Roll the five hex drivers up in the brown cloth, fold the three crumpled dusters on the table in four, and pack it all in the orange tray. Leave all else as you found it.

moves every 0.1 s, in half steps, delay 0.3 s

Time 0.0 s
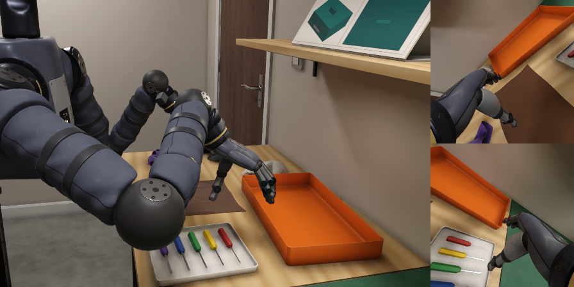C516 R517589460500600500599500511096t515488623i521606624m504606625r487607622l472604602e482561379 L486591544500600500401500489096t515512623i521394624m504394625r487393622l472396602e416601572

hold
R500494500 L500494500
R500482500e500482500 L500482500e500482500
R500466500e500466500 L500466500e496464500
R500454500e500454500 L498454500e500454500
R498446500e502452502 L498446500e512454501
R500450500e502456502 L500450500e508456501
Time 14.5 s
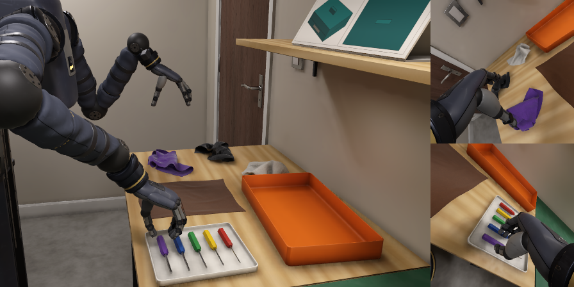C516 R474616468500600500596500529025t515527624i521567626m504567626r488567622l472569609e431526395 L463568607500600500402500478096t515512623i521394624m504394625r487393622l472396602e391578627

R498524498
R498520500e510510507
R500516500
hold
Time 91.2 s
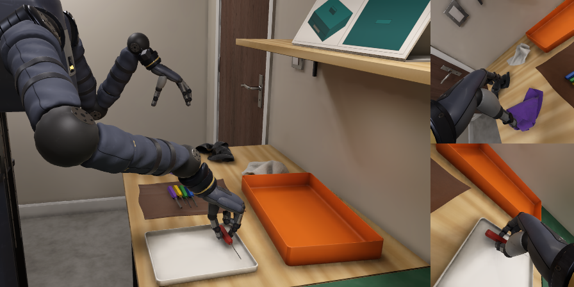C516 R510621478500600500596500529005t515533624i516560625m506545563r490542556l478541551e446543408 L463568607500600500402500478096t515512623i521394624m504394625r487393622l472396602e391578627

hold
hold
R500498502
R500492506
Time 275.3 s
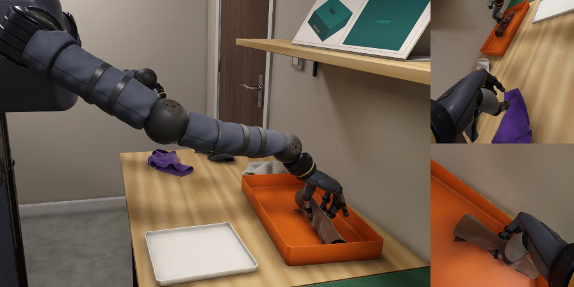C516 R574619503507600501598493519017t515514624i521545624m504547625r487547622l472590609e477550464 L464598596500600500410500543011t515472624i516435625m506457574r490460566l478461559e376557650

R496508498t500511499i500498499m500499499r500502501
Rt500505500i501513503m499513501r498515503l501499500
R494508498t500498500i502532504m499528501r499528502l500499500
R492506497t500495500i501537501m500532501r498532500l500497500
R492502499t499493500i498529497m501520499r500521499l501498500
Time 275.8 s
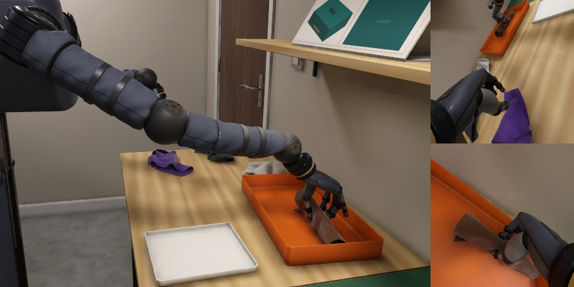C516 R574619503507600501598493519018t516514624i521546624m504548625r487548622l472590609e477551463 L464598596500600500410500543011t515472624i516435625m506457574r490460566l478461559e376557650

R492498499i498514497m501513499r501508498
R492498497t500498500i499504499m500506499r501505498l501499500
R492498499r501504499
R492498499
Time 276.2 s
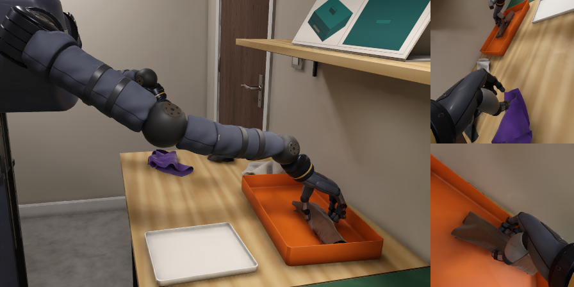C516 R572619502507600501598493519056t515510624i521583625m504579626r486580623l472588609e476552461 L464598596500600500410500543011t515472624i516435625m506457574r490460566l478461559e376557650

R492498497r501502500
R494498498
R496498500
hold
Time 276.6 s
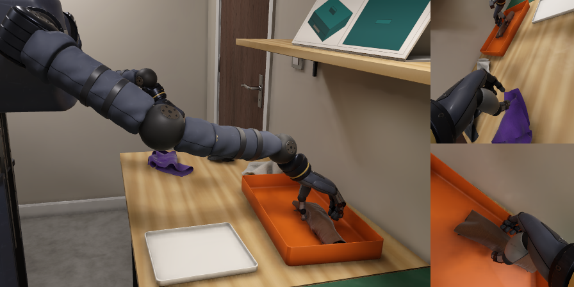C516 R570619502507600501598493518061t515509624i521585625m504584625r487584622l473586609e475552458 L464598596500600500410500543011t515472624i516435625m506457574r490460566l478461559e376557650

hold
hold
hold
hold
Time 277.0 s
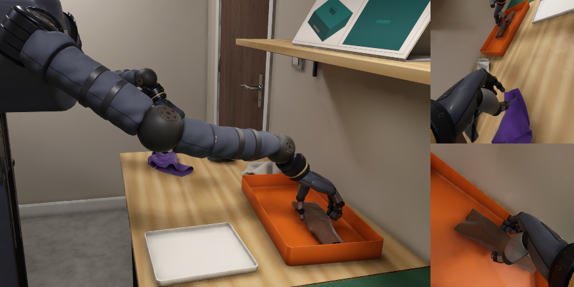C516 R570619502507600501598493519061t515509624i521585625m504584625r487585622l473586609e475553458 L464598596500600500410500543011t515472624i516435625m506457574r490460566l478461559e376557650

hold
hold
hold
hold
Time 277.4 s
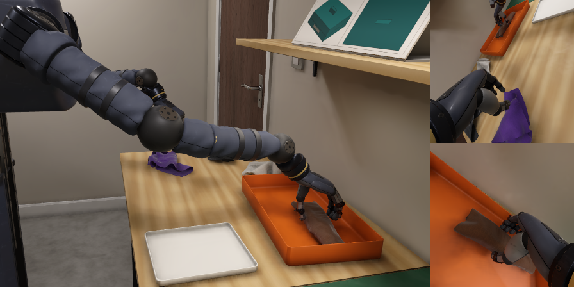C516 R570619502507600501598493519061t515509624i521585625m504584625r487585622l473586609e475553458 L464598596500600500410500543011t515472624i516435625m506457574r490460566l478461559e376557650

hold
hold
hold
hold
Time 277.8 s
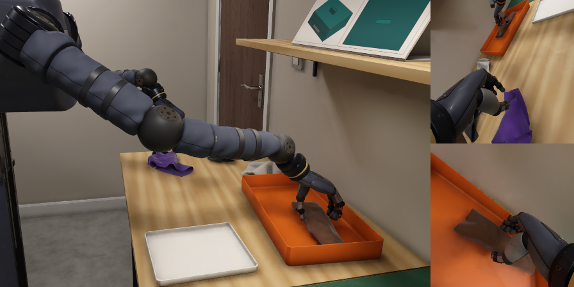C516 R570619502507600501598493519061t515509624i521585625m504584625r487585622l473586609e475553458 L464598596500600500410500543011t515472624i516435625m506457574r490460566l478461559e376557650

hold
hold
R500496500 L498500502
R498490500 L496500502500498498500
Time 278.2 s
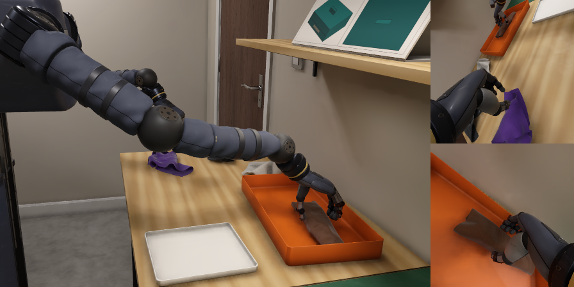C516 R570619502507600501598493519061t515509624i521585625m504584625r487585622l473586609e475553458 L464598596500600500410500543011t515472624i516435625m506457574r490460566l478461559e376557650

R498480500 L494502504498496496500
R496470498500500498500 L492502503498492496500
R496458498e500484472 L488504505498490494500
R494450498500500498500 L485504507497488492500
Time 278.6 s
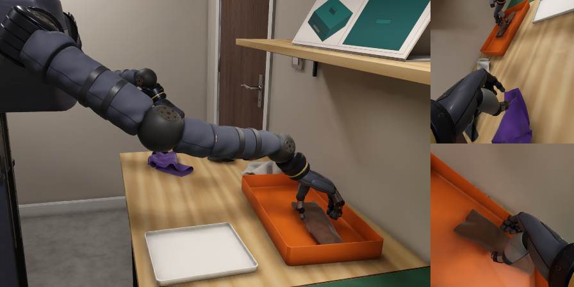C516 R570617502507600501598493519061t515509624i521585625m504584625r487585622l473586609e475552456 L464598596501600500409501542011t515472624i516435625m506457574r490460566l478461559e374556650

R494440500 L481506509497484490500
R490438499502500498500 L481506511497482490500
R486440501502500496500 L479508511497484490500
R478446498502500498500 L479510509497484490500
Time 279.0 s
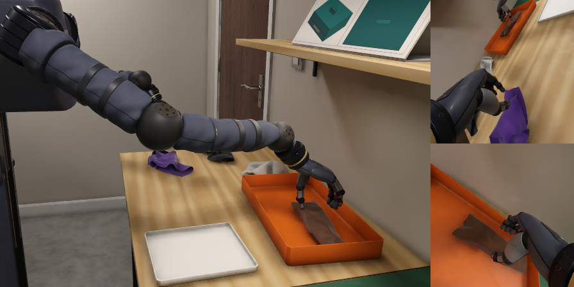C516 R569608502508600501598492518061t515509624i521585625m504584625r487585622l473586609e475549450 L461599597506600498406506534011t515472624i516435625m506457574r490460566l478461559e367555650

R464456501508498501500 L479512509497484490500
R452466503514496501500 L479514509499482490500
R442476504516494501500 L477514508501484488500
R438478504516494503500e470498446 L477512506501484488500
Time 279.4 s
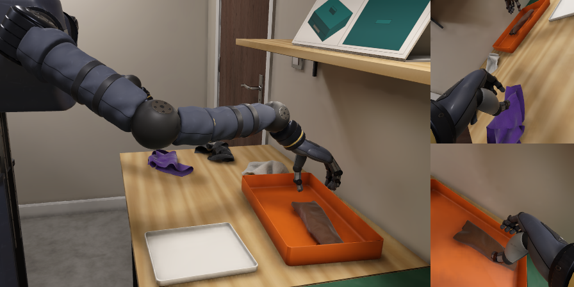C516 R565596502510599503598490518061t515509624i521585625m504584625r487585622l473586609e473547443 L457600599514599497404514522011t515472624i516435625m506457574r490460566l478461559e357554647

R436482504516494503500e470496448 L477514508499484490500
R435482506518496503500 L477516508499484490500
R435482506518496503500 L477516508501484490500
R436480504516494503500 L477514508501484490500
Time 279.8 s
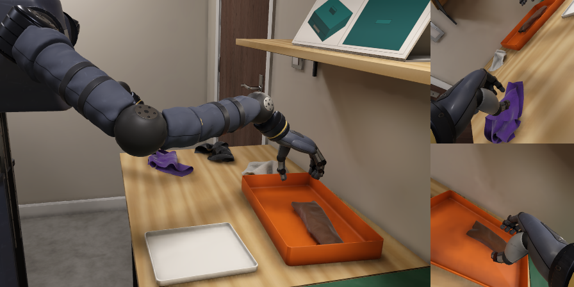C516 R552590503509599515597488521061t515509624i521585625m504584625r487585622l473586609e467547431 L453603601522597498403523510011t515472624i516435625m506457574r490460566l478461559e345558639

R436480504516494503500 L477514508499484490500
R437482506516494501500 L477516508499484490500
R439486510518494501500 L481518507501484490500
R439492514522496504500 L485520507501486492500
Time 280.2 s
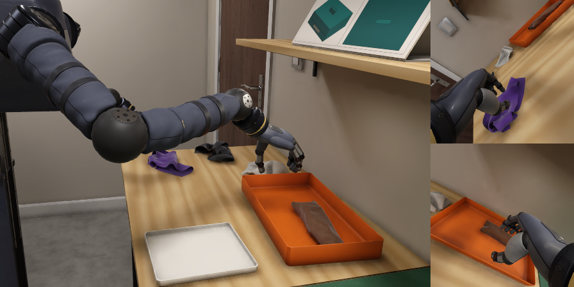C516 R538586504506596527597487523061t515509624i521585625m504584625r487585622l473586609e460547421 L448606603530595501405530499011t515472624i516435625m506457574r490460566l478461559e333561626

R438498520526496506500 L490520505501488492500
R440504524530494506500 L494522502500492494500
R442508526530494506500 L496524502500492496500
R444508526530496504500 L496524500500492496500
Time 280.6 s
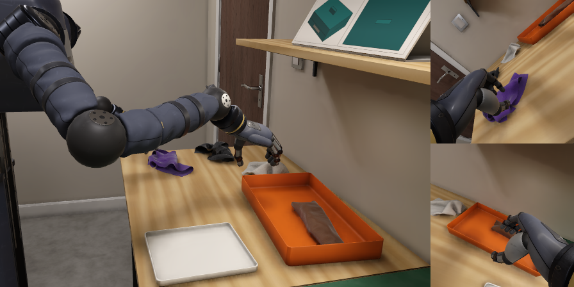C516 R525583507504591541596485524061t515509624i521585625m504584625r487585622l473586609e452547414 L445610605536593504407536489011t515472624i516435625m506457574r490460566l478461559e326564612

R448508526528496504500 L496524500502494496500
R452508521526496504500e475504488 L498520500502494496500
R463506517520496503500e481502491 L498516500500494496500
R471506514516496503500 L498514500
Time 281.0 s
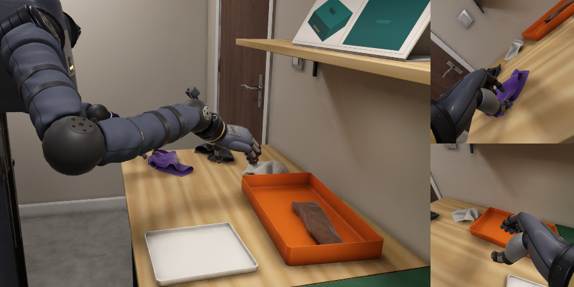C516 R512584513499580560596484524061t515509624i521585625m504584625r487585622l473586609e444549410 L444615605539592507410540483011t515472624i516435625m506457574r490460566l478461559e324566603

R481504511512498503500 L498510502500498498500
R487502507 L500504502
R494500504502500500500
hold
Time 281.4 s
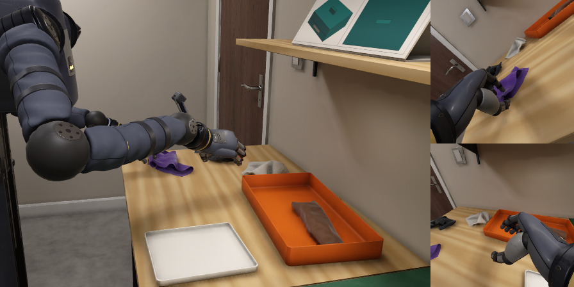C516 R505585517495571570595483524061t515509624i521585625m504584625r487585622l473586609e441550409 L443619605541591509411542481011t515472624i516435625m506457574r490460566l478461559e324568597

hold
hold
L506504500
L512508503
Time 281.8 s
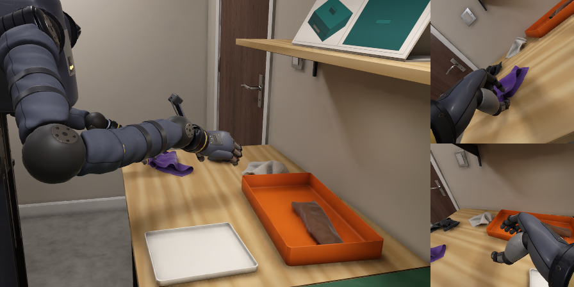C516 R503585517495570572596483524061t515509624i521585625m504584625r487585622l473586609e440551409 L443619605541591509411542480011t515472624i516435625m506457574r490460566l478461559e324568597

L518510505
L520508505
L520504503
L516502503
hold
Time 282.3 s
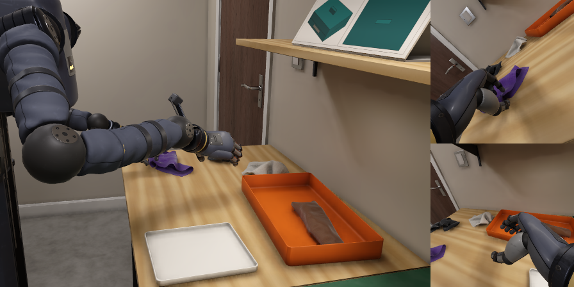C516 R503585517495570571596483524061t515509624i521585625m504584625r487585622l473586609e440551409 L446620606541591509411542480011t515472624i516435625m506457574r490460566l478461559e327570598

hold
L500500500
hold
Lt500496500i500503500
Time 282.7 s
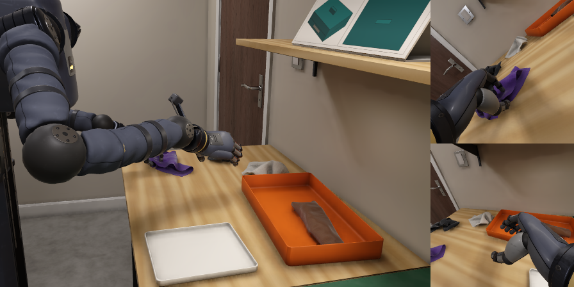C516 R503585517495570571596483524061t515509624i521585625m504584625r487585622l473586609e440551409 L449621607541591509411542480011t515472624i516435625m506457574r490460566l478461559e329572599

hold
Lt500496500i500504500
Lt500496500i500504500
Lt500496500i500504500
Lt500496500i500504500
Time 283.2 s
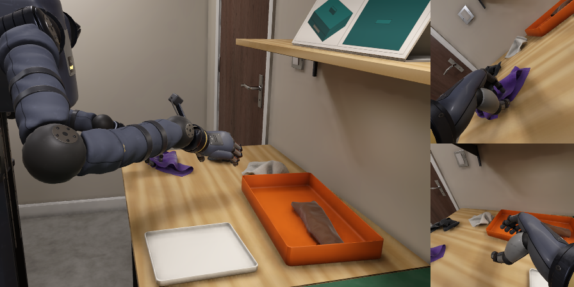C516 R503585517495570571596483524061t515509624i521585625m504584625r487585622l473586609e440551409 L449621607541591509411542480006t515468624i516438625m506457574r490460566l478461559e329572599

Lt500496500i501504500
Lt500496500i501504500
Lt500496500i501504500
Lt500496500i500504500
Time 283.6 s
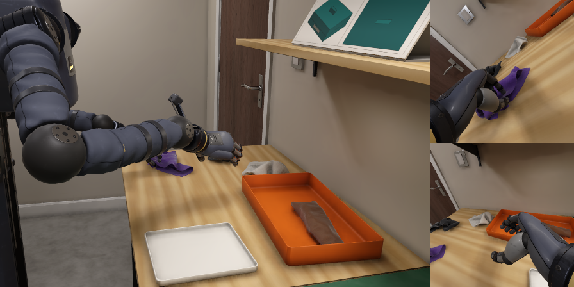C516 R503585517495570571596483524061t515509624i521585625m504584625r487585622l473586609e440551409 L449621607541591509411542480000t515463624i516442625m506457574r490460566l478461559e329572599

Lt500496500i500505500
Lt499495500i500505499
Lt500493499i501507498
Li501507498
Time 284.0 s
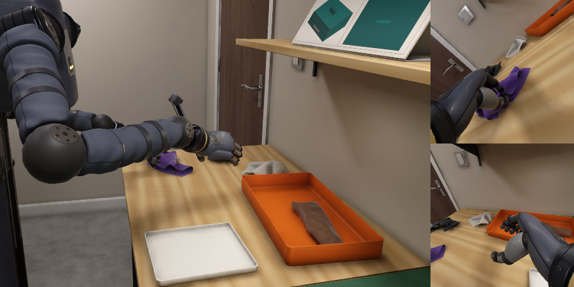C516 R503585517495570571596483524061t515509624i521585625m504584625r487585622l473586609e440551409 L449621607541591509411542480000t515461625i516445626m506457574r490460566l478461559e329572599

Lt501491497i502510497r500500499
Lt502483493i503518493m500500497r500500497l501500498
Lt503476490i505524490
Lm500500497r500500497l501499497
Lm500500497r500500497
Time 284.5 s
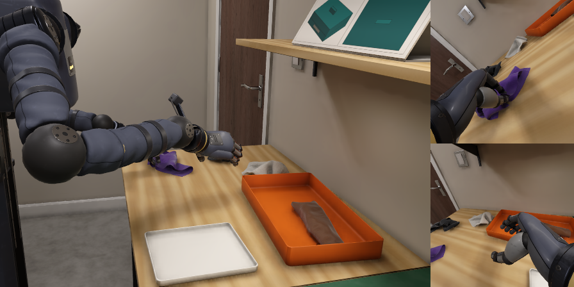C516 R503585517495570571596483524061t515509624i521585625m504584625r487585622l473586609e440551409 L449621607541591509411542480000t515460625i516446626m506457573r490460565l478461559e329572599

Li504523490m500500497l500500498
Lm500500497r500500497l500500498
Lm500500497l500500498
Rt500498501i500503501m500495498r500498500 Lm500500497r499500497l500499498
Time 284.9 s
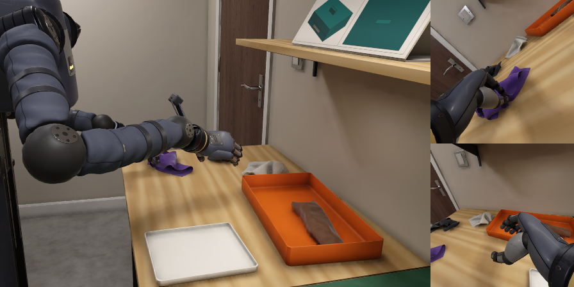C516 R503585517495570571596483524061t515509624i521585625m504584625r487585622l473586609e440551409 L449621607541591509411542480000t515461625i516447626m506457569r491460561l479460556e329572599

Rt500492501i498510501m500481489r500484495l501493501 Lm500500497l500499498
Rt500485500i496516499m501463470r501462478l504470495 Lm500500497r500499498l500499498
Rt500483499i495516498m502466456r502460458l507453473 Lm500499498l500499498
Rt500487498i496511498m502481462r503474457l505462455 Lr500499499
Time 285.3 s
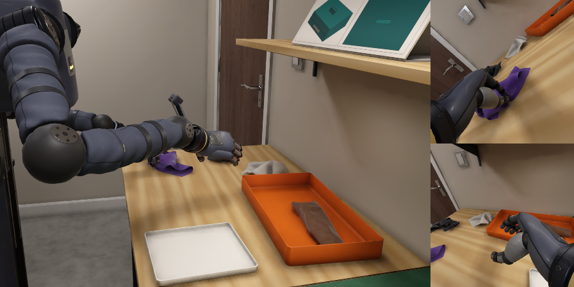C516 R503585517495570571596483524062t515506625i520589626m504577622r487580621l473585609e440551409 L449621607541591509411542480000t516461625i517447626m506457565r490460558l478459553e329572599

Rm501495479r502491471l503484461 Lm500499499r499499499
Rl500499477
Rr500500496l500501494 Lr500499499
Rt500503501i500496501r500501495l500501496 Lr500498499
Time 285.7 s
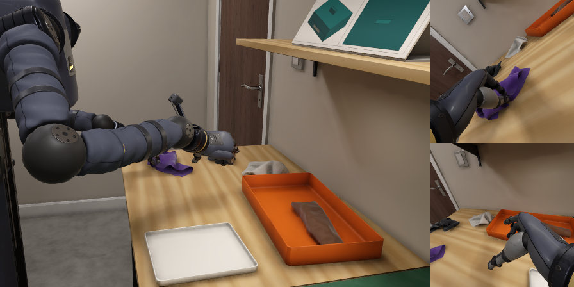C516 R503585517495570571596483524070t515489623i515605624m506544576r490540574l479537568e440551409 L449621607541591509411542480000t516461625i517447626m506456563r490459557l478458551e329572599

Rt500511501i500488501 L500496500
Rt500511501i500488501 L502492500
Rt500513500i500491499 L504486498
Rt500511500i500491499 L506478498
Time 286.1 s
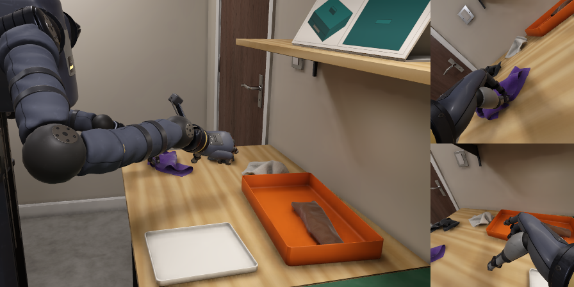C516 R503585517495570571596483524064t515492624i515598626m506543575r490540567l479539560e440551409 L449621607541591509411542480000t516461625i517447626m506455563r490457556l478458551e329572599

Rt500512500i500489500 L508470499500500502500
Rt500513500i500487500 L510462497
Rt500511500i500488500 L512454497500500504500
Rt500510500i500495500 L514448497
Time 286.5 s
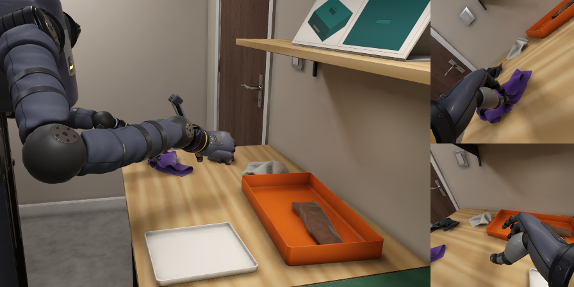C516 R503585517495570571596483524041t515507624i515584625m506543575r490540566l479539560e440551409 L450616606541591509411542480000t516461625i517447626m506455563r490457556l478458551e330572601

Rt500507500i500495500 L514446495500500504500
Rt500501499i500495499m500500499r500500499l500500499 L514444495
Rt500501500i500497500r499500500l501500500 L518444495498500502500e532508534
Rt500501500i500498500r499500500 L521446493498500504500e538512533
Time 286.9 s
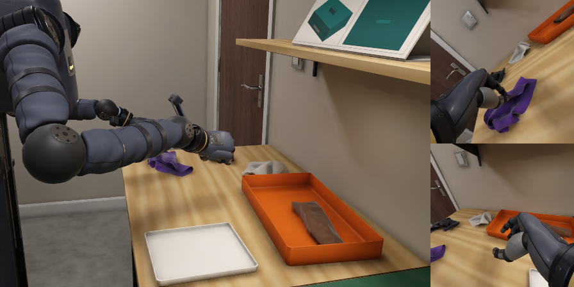C516 R503585517495570571596483524023t515520625i515574625m506543575r490540566l479539560e440551409 L453606606538592509410539480000t516461625i517447626m506455563r490457556l478458551e333572606

Rt500506499i500495499m500500499r500500499l500500499 L523446492e544518525
Rt500501500i500499500m500501501r501500500l500501500 L523450490e547520517
Ri500502500l500500501 L519468491e537516513
Rr500500501l500500501 Le520506503
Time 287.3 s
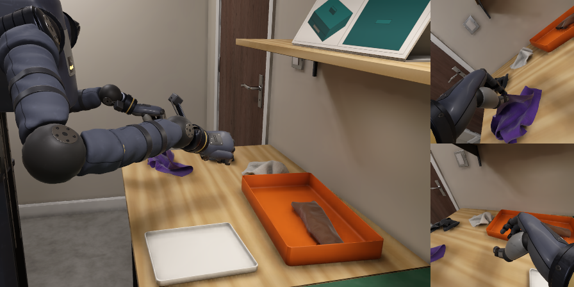C516 R503585517495570571596483524019t515522624i515570625m506543573r490540566l479539559e440551409 L457594604536593508409537480000t516461625i517447626m506455563r490457556l478458551e340575612

L502498500
hold
hold
hold
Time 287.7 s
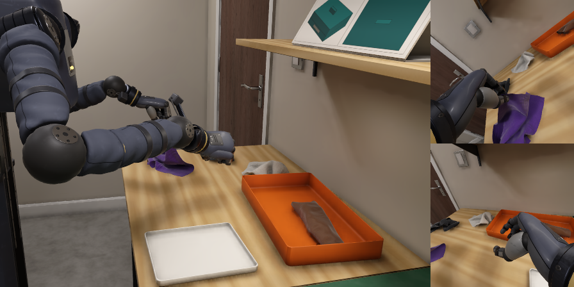C516 R504585517495570571596483524021t515522624i515572625m506544574r490540566l478539560e440551409 L460590603536593508409537480000t516461625i517447626m506455563r490457556l478458551e345577614

hold
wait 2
R500496500 L500496500
R500486500e500486500 L500486500e502488500
R500470500e500468500 L500470500e502470500
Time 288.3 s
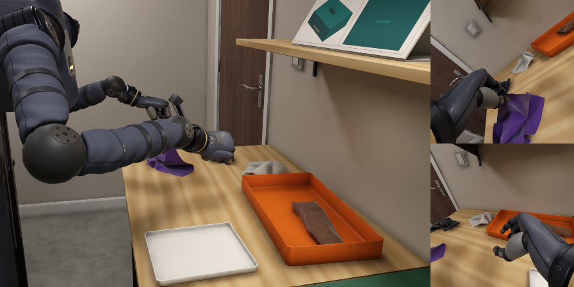C516 R503585517495570571596483524021t515522624i515572625m506544574r490540566l478539560e440551409 L460590603536593508409537480000t516461625i517447626m506455563r490457556l478458551e345577614

R500456500e500456500 L500456500e502460500
R498448500e502454498 L498448498e506458504
R500452500e502456498 L498452500e506460502
R500458500e500460500 L500458500e502462500
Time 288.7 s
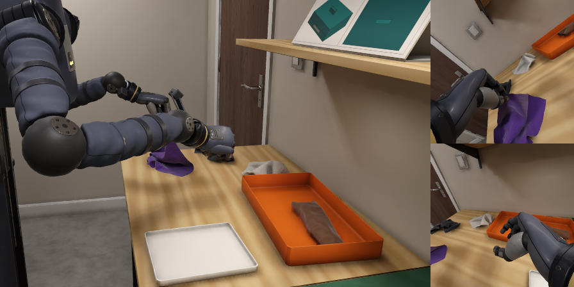C516 R504579517495570572596483524021t515522624i515572625m506544574r490540566l478539560e440545409 L460584603536593508409537480000t516461625i517447626m506455563r490457556l478458551e345572614

R500462500e500462500 L502462500e502462498
R500464500e500462502 L500464500e500460498
R500462500e500460500 L500462500e500460500
R500462500e500460500 L500462500e500460500
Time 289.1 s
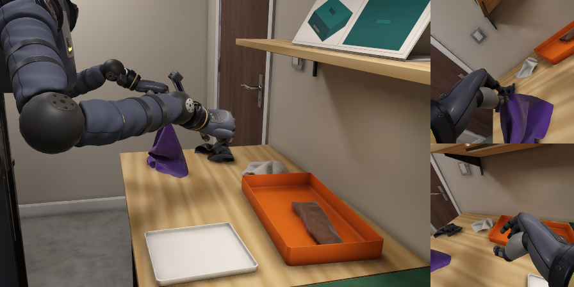C516 R503570517495570571596483524021t515522624i515572625m506544574r490540566l478539560e441536409 L460574603536593508409537480000t516461625i517447626m506455563r490457556l478458551e346563615

R500464500e500462502 L500464500e498460498
R500474500e498468504 L500476500e494460496
L500490500e496476496
L498498500
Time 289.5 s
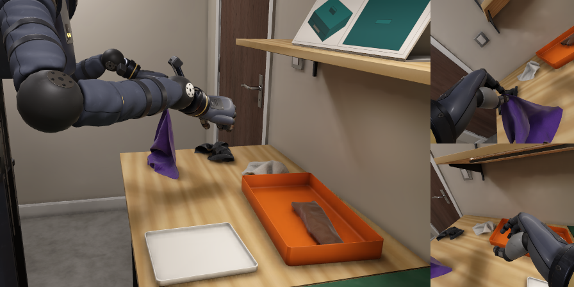C516 R504562517495570571596483524021t515522624i515572625m506544574r490540566l478539560e441528409 L460566603536593508409537480000t516461625i517447626m506455563r490457556l478458551e346555615

hold
hold
hold
hold
